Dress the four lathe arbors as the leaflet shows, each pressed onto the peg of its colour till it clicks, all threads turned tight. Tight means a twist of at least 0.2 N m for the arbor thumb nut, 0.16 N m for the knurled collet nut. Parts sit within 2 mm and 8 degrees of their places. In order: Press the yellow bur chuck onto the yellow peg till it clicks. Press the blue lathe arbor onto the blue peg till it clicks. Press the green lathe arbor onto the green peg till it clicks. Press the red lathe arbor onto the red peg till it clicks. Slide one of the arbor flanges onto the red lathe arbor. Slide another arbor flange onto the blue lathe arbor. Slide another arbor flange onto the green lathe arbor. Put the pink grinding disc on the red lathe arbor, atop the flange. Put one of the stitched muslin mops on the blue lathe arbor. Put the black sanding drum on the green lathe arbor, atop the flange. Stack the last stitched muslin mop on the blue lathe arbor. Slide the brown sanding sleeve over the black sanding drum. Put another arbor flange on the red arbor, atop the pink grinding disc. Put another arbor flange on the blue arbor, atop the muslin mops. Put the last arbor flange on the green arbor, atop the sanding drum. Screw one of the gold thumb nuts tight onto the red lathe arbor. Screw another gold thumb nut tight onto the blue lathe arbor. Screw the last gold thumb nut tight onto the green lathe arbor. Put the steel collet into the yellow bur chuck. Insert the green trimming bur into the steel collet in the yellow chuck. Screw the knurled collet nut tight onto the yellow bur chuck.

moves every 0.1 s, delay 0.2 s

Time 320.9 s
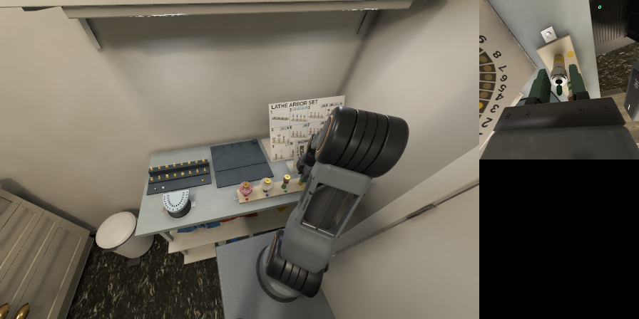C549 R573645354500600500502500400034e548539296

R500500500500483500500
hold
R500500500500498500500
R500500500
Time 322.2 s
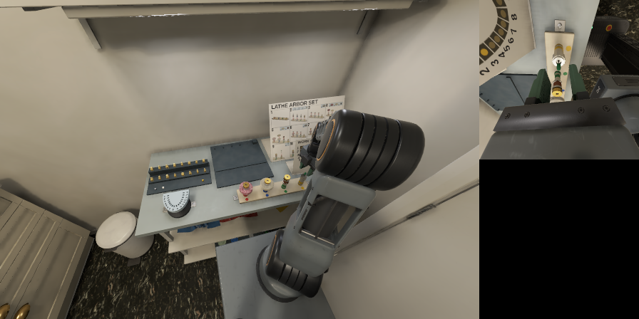C549 R573632353501600500545500411034e545536288

R501479496
R501489498
hold
hold
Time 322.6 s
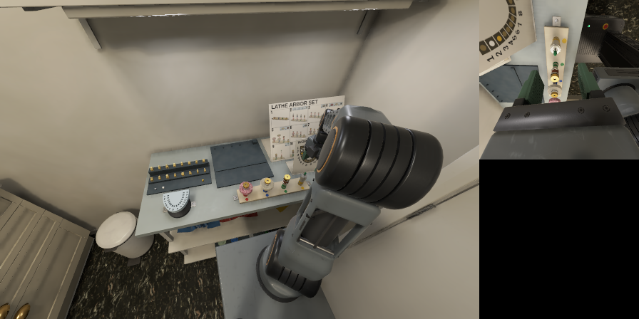C549 R574618351501600500545500411060e542534281

hold
hold
hold
hold
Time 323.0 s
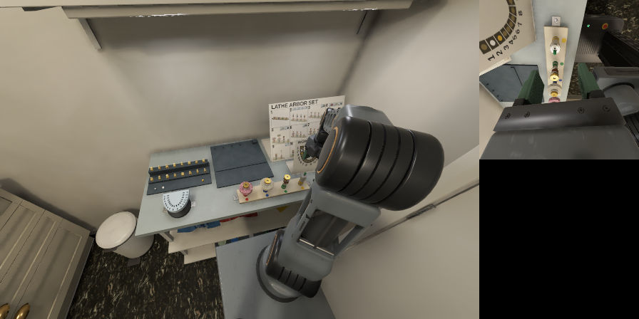C549 R574617351501600500545499411060e542534281

hold
hold
hold
hold
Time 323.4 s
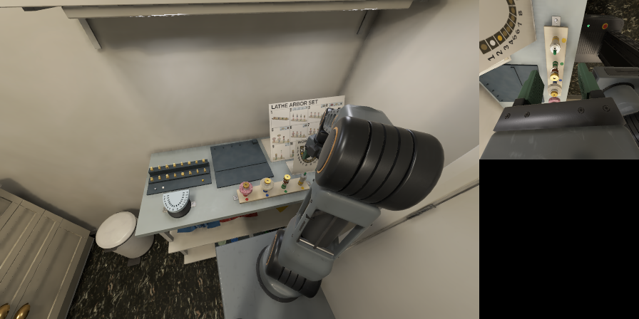C549 R574617351501600500545499411060e542534281

done
